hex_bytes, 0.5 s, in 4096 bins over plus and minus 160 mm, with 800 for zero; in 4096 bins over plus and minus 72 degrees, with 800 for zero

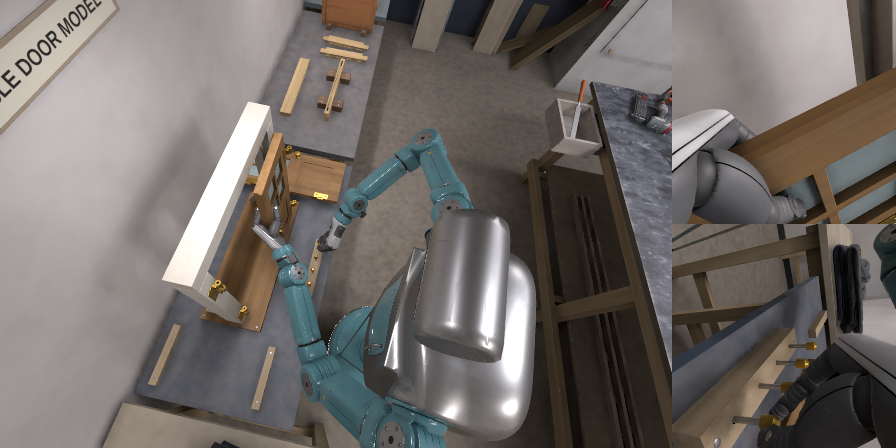R 17 1021 420, -59 81 6, -10 0 -100, 0, tips 15 35 125, 16 57 126, 6 43 73. L -129 764 442, 18 -37 91, 98 1 -19, 0, tips 14 -40 124, 21 -51 125, 6 -52 125. Base. Camera 1098, 7 89 44, 100 -7 0

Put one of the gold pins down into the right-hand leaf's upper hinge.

7787F9755800800800FFF8008157F88008008008018027E27B47C77FC80B80680AFFF800800800800800800800800800800800800
